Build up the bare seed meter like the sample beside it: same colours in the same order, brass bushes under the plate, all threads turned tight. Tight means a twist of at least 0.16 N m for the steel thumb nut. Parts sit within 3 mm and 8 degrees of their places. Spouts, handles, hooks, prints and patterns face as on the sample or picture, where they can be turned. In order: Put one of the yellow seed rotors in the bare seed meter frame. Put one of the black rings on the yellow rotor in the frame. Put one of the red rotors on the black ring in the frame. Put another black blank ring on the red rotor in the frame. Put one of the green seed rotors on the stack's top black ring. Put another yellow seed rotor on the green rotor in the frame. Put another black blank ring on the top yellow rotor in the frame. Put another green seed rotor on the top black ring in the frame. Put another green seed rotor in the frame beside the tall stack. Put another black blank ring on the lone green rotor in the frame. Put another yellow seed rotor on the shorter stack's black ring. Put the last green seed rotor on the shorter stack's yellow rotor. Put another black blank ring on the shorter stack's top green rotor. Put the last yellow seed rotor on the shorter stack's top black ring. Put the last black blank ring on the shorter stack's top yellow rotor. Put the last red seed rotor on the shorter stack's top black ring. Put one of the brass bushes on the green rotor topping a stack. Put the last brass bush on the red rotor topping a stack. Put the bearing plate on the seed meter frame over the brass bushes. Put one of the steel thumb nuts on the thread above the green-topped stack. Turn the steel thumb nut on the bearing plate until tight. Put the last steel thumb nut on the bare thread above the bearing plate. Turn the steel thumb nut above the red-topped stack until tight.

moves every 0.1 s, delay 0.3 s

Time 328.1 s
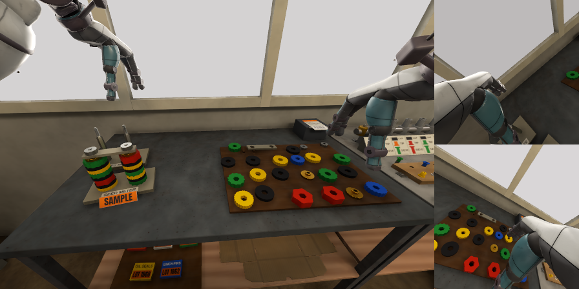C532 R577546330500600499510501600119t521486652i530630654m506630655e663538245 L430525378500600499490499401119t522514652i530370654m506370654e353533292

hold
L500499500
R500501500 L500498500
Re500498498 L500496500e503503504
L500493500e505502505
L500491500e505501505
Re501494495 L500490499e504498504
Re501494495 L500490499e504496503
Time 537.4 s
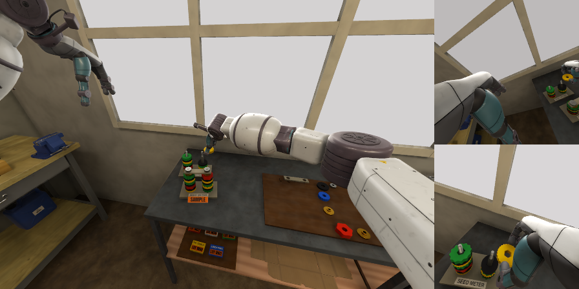C532 R488621438472596507522500598029t525524636i525592636m509556578e582556328 L400532387500600500507500400119t522514652i530370654m506370654e348552293

R476504506t501510497i501492498
R484508504e481502503
R494514501500500500500e490504501
R500520500e496508500
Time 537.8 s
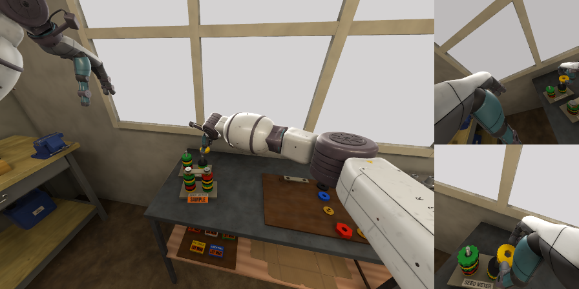C532 R481621439471596504521502598029t525524636i524592636m509556578e576557330 L400532387500600500507500400119t522514652i530370654m506370654e348552293

R501525499
R500523500
R500518501
R499519500
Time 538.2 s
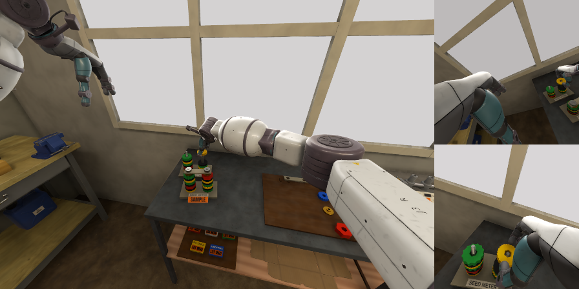C532 R478628440471596504521502598029t525524636i524592637m509556578e570559331 L400532387500600500507500400119t522514652i530370654m506370654e348552293

R500521499
R500521500
R500520500e495508499
R500513500
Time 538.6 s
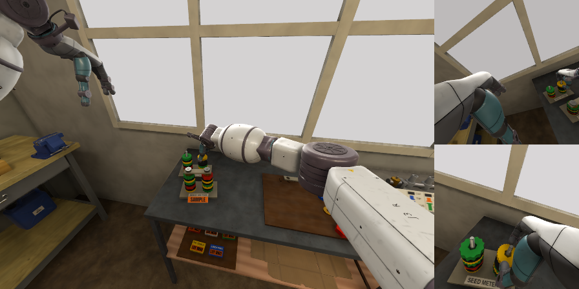C532 R478635440471596504521502598029t525524635i524592637m509556578e569564330 L400532387500600500507500400119t522514652i530370654m506370654e348552293

hold
hold
hold
hold
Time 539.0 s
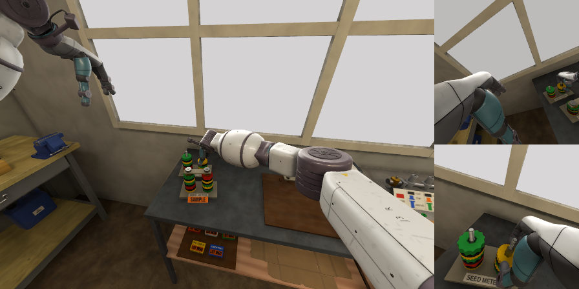C532 R478642440471596504521502598029t525524635i524592636m509556578e568568330 L400532387500600500507500400119t522514652i530370654m506370654e348552293

Rt500505499i501496499
Rt500501500i500500501
Rt500499501i500501501
Rt499499502i499501502
Rt497498503i499502503
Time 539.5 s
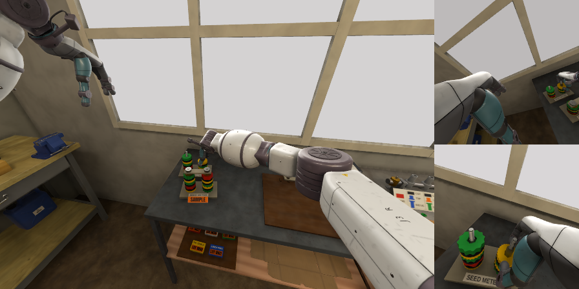C532 R478643440471596505521502598029t525524635i524592636m509556578e568568330 L400532387500600500507500400119t522514652i530370654m506370654e348552293

Rt498499503i499502504
Rt498497507i499502507
Rt499497507i498503508
Ri499503507
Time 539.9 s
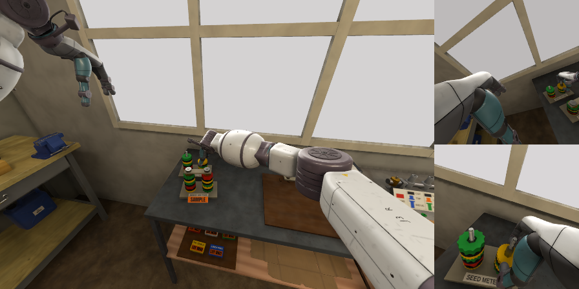C532 R478643440471596504521502598032t524523638i524595639m509556578e568568330 L400532387500600500507500400119t522514652i530370654m506370654e348552293

Ri500502502m500499503
Rt499498500i500500499m500500507
Rt500498500i500500498m500501508
Rm500500508
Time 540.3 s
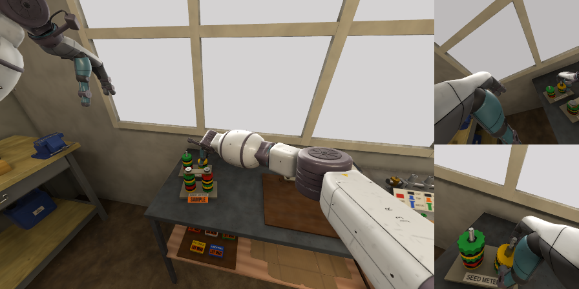C532 R478643440471596504521502598037t522519645i522599648m509556578e568568330 L400532387500600500507500400119t522514652i530370654m506370654e348552293

Rm499500507
Rt500499500m499499506
hold
R500495500
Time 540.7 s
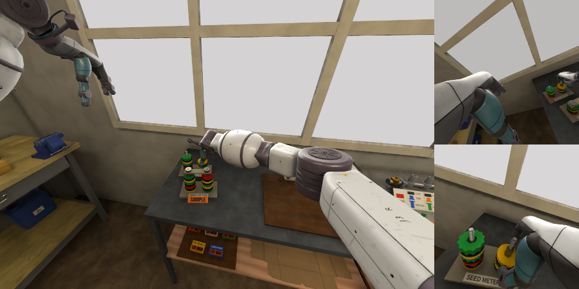C532 R478643440471596504521502598039t522518645i522599646m509555588e568568330 L400532387500600500507500400119t522514652i530370654m506370654e348552293

R500487500
R500473500
R500459499e507478503
R507453498e514473502
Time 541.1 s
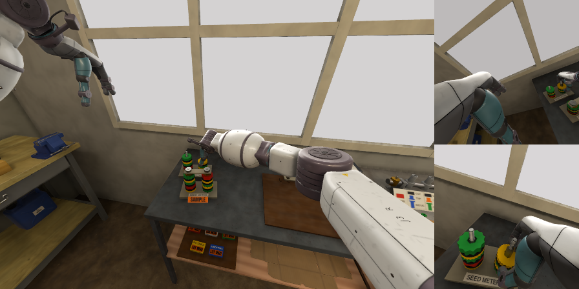C532 R478641440471596504521502598039t522517645i522599646m508555593e568567329 L400532387500600500507500400119t522514652i530370654m506370654e348552293

R519456495e525475499
R535472492499499500500t501503494i501497494e538484494
R548489490499497500500t500504500i501497500e548494489
R556504488499496500500t501513498i502488498m501500497e552501485
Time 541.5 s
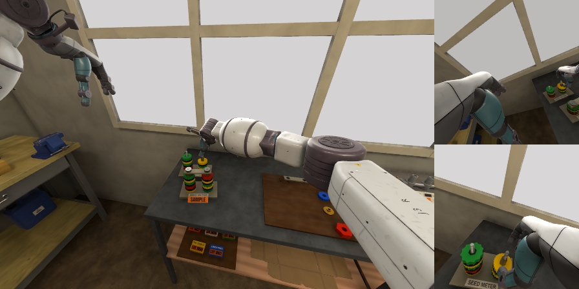C532 R480626439471596505522502598039t522517645i522599646m508555593e572560330 L400532387500600500507500400119t522514652i530370654m506370654e348552293

R558510488500497500500t500501496i500499497m501500500e553504482
R558511488500497500500t500505497i500494497m500500499e550504480
R557512487499497500500t501510496i502490496m500500497e548505478
R556511487499496500500t500497500i500503500m500500501e545503476
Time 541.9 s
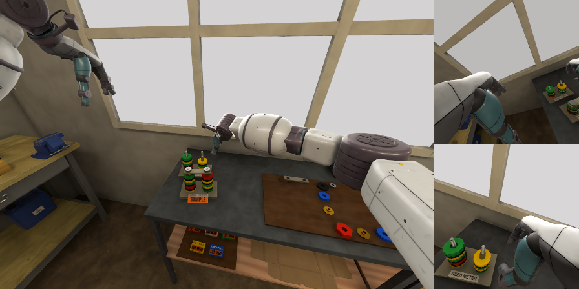C532 R498622435471596504518502598028t523525643i524591644m508555591e589556326 L400532387500600500507500400119t522514652i530370654m506370654e348552293

R556512487500496500500t500494499i499507499e543504475
R557513487500497500500e541504474
R557513488500497501500e539504474
R556512488499497501500e536503474
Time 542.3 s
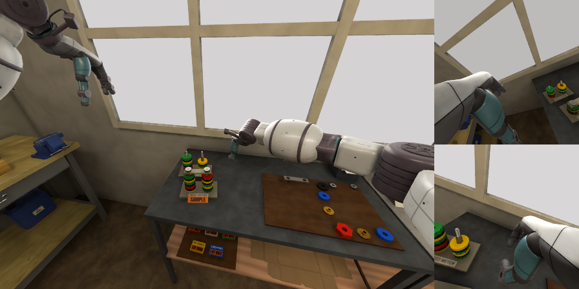C532 R521626430471596502514502599023t523528639i524588641m509554591e609557318 L400532387500600500507500400119t522514652i530370654m506370654e348552293

R556512487499497500500e534503473
R556511487500497500500e532502473
R557512487500496500500e530502472
R556512487500497500500e527503473
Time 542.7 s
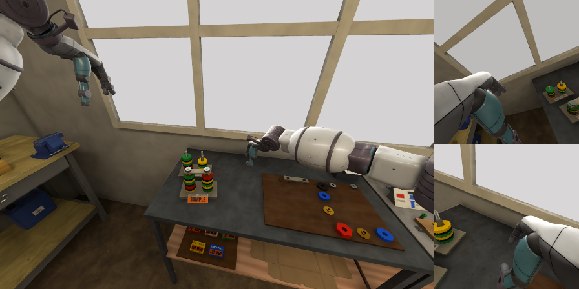C532 R544631424471596501510502600033t523521639i523595640m509555592e624559307 L400532387500600500507500400119t522514652i530370654m506370654e348552293

R556512488500497500500e525503473
R556512488500497500500e523503474
R557513488500497500500e521504475
R556512488500497500500e519505475
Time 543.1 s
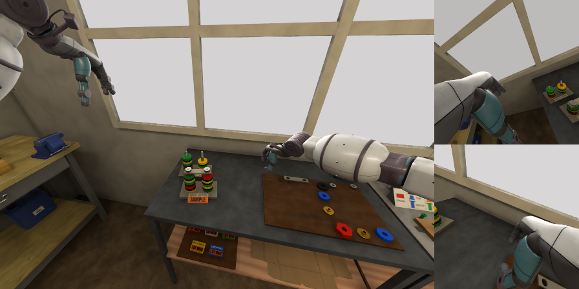C532 R564635420471596501506501600033t523521639i523595640m509555592e637560296 L400532387500600500507500400119t522514652i530370654m506370654e348552293

R556512487500497500500e518505475
R556512487500497500500e516506477
R557513487500497500500e514507479
R556511488500497500500e511508481
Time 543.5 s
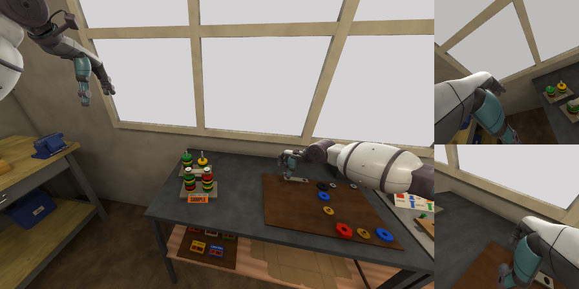C532 R590641414471596500501500600033t523521639i523595640m509555592e645562285 L400532387500600500507500400119t522514652i530370654m506370654e348552293

R556512487500497500500e510509481
R556512487500497500500e508510484
R556513487500496500500e506511487
R554511488500497500500e504510490
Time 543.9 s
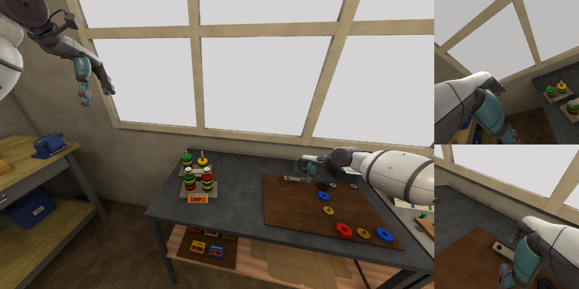C532 R612645409471596499496500600033t523521639i523595640m509555592e651564276 L400532387500600500507500400119t522514652i530370654m506370654e348552293

R551511489500497500500e502510493
R540509491
R527507494500498500500
R514503497
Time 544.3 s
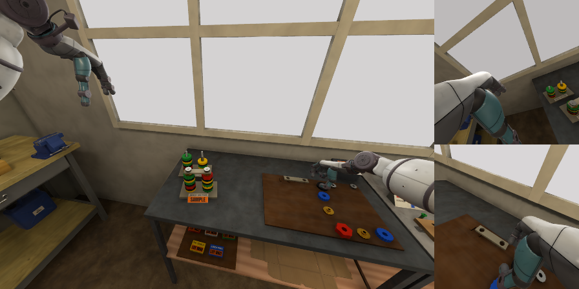C532 R635650404471596497492500600033t523521639i523595640m509555592e654568270 L400532387500600500507500400119t522514652i530370654m506370654e348552293

R506501499
R502500500
hold
hold
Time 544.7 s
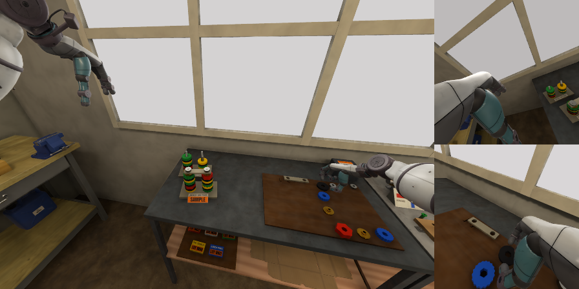C532 R645652401470595497490500599033t523521639i523595640m509555592e654571269 L400532387500600500507500400119t522514652i530370654m506370654e348552293

hold
R500506505
R500511510
R499515512
R500513511
R500513506
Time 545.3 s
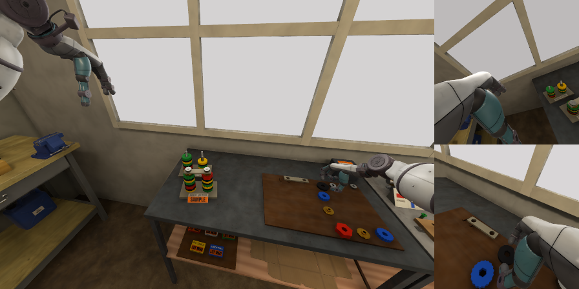C532 R645653402471596497490500599033t523521639i523595640m509555592e653572270 L400532387500600500507500400119t522514652i530370654m506370654e348552293

R500512502
R500508500
hold
hold
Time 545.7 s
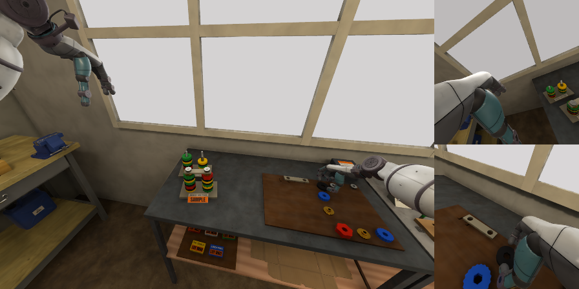C532 R645658406471596497490500599033t523521639i523595640m509555592e649576275 L400532387500600500507500400119t522514652i530370654m506370654e348552293

Rt501502496i501499497
Rt501505494i501496495
Ri501495495
Ri501496498
Rt500500502i500498500
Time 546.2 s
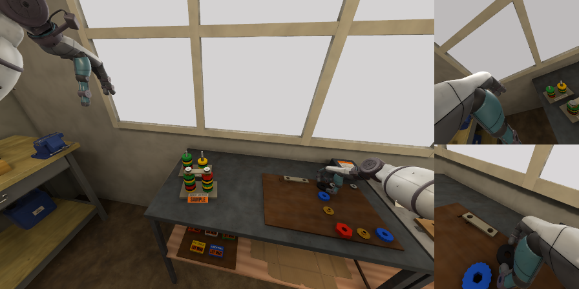C532 R645660406471596497490500599033t523521638i523595640m509555592e648577276 L400532387500600500507500400119t522514652i530370654m506370654e348552293

R500500500t500504502i501493499m500500497
Rt500509500i501489497m500499496
Rt501512498i502489497
Ri502489496m500500496
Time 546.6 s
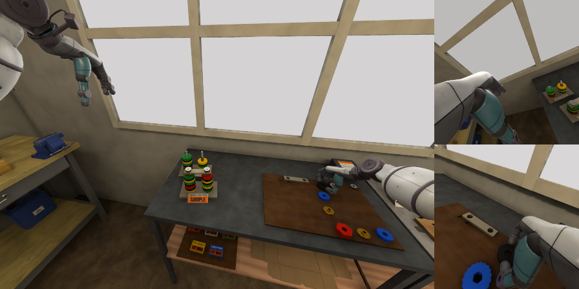C532 R645660406471596497490500599029t524524634i524593636m509555592e648577276 L400532387500600500507500400119t522514652i530370654m506370654e348552293

Rm500500496
R500500500t500512496m500500496
Rm500500496
R500499500
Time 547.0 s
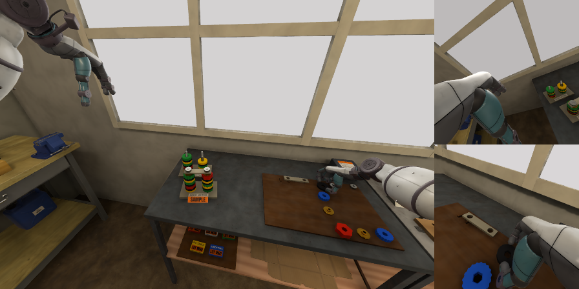C532 R645660406471596497490500599029t524523636i525592636m509554588e649577276 L400532387500600500507500400119t522514652i530370654m506370654e348552293

Rm500500496
hold
Rm500501497
hold
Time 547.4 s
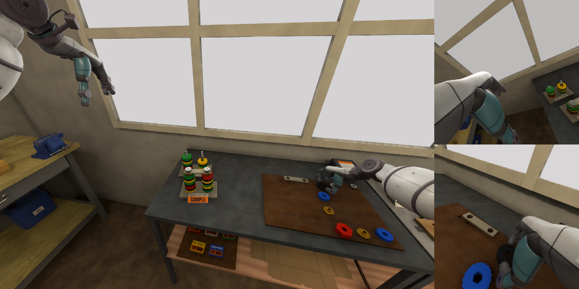C532 R645660406471596497490500599029t524523636i525592636m509554583e649577275 L400532387500600500507500400119t522514652i530370654m506370654e348552293

hold
R499494500
R497486501
R487478503e506484497
R474476505500501499500
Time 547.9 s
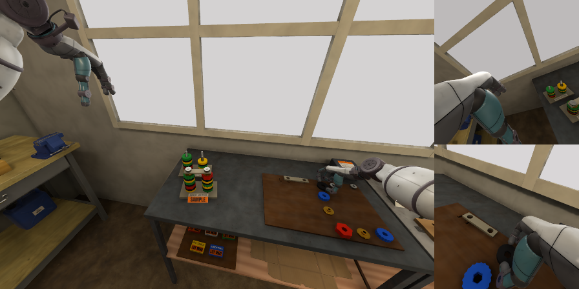C532 R645660406471596497490500599030t524523636i525592636m509555579e649577275 L400532387500600500507500400119t522514652i530370654m506370654e348552293

R458479508500502499500
R449482510500503500500
R444486511500503501500e498487508
R444487511500503501500
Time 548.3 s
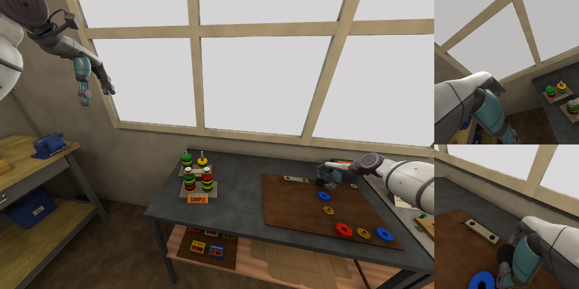C532 R640653407471596497490500600030t524523636i525592636m509555579e650571274 L400532387500600500507500400119t522514652i530370654m506370654e348552293

R443488511500503500500i501490497m500501499
R443489511500503500500
R442487511500503500500e489487519
R443488511500503500500e487487520
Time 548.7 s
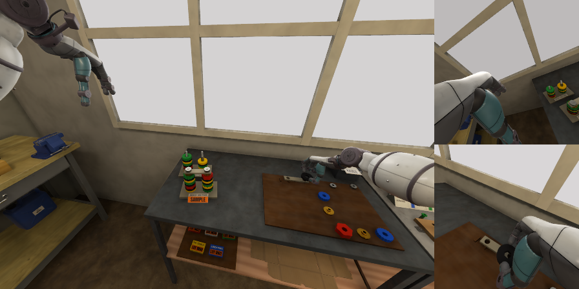C532 R619647412471596499495500600030t524523636i525592636m509555579e650566277 L400532387500600500507500400119t522514652i530370654m506370654e348552293

R443487511500503500500e485489522
R444489511500504500500e484493522
R444488511500504500500e482494523
R443487512500503500500e479494524
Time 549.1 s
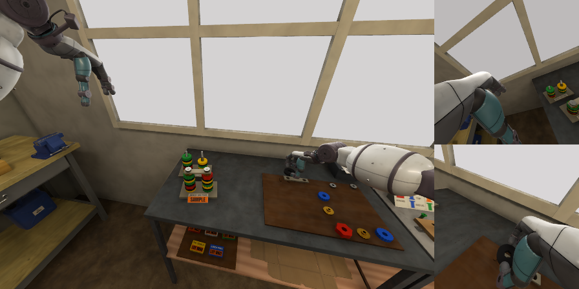C532 R596642416471596500499500600030t524523636i524592636m509556579e646562284 L400532387500600500507500400119t522514652i530370654m506370654e348552293

R443487511500503500500e477495525
R443488511500503500500e475496526
R443489511500503500500e473497526
R443488511501503500500e471497526
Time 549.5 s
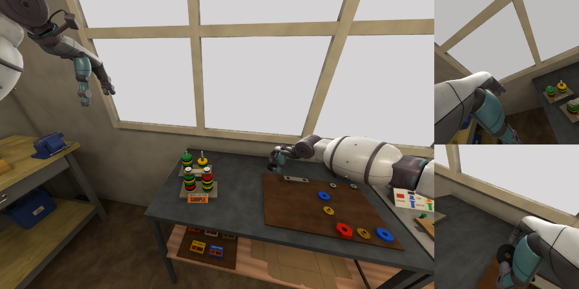C532 R576638420471596501504500600030t524523636i524592636m509556579e639559293 L400532387500600500507500400119t522514652i530370654m506370654e348552293

R443488511501504500500e469497526
R443488511500504500500e467497526
R443487511500503500500e464497526
R443487511500503500500e462496525
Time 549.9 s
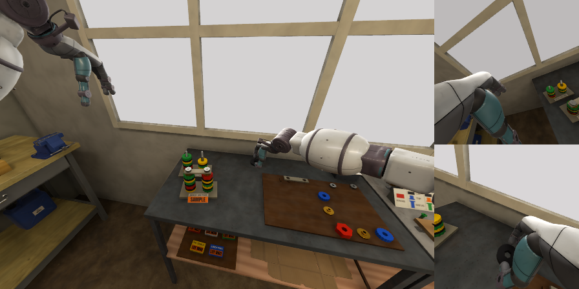C532 R550632425471596502508500600030t524523636i524592636m509556579e628557304 L400532387500600500507500400119t522514652i530370654m506370654e348552293

R444488511500503500500e460496524
R443490511500504500500e458497524
R443489511501504500500e456497522
R443490511501503500500e454497521
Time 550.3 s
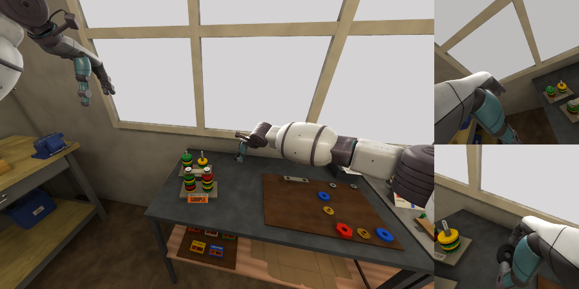C532 R527627430471596503513500599030t524523636i524592636m509556579e614556314 L400532387500600500507500400119t522514652i530370654m506370654e348552293

R447491511501503499500e454497518
R453495509500503499500e457499515
R465497506e468500510
R478497504501501500500e480500505
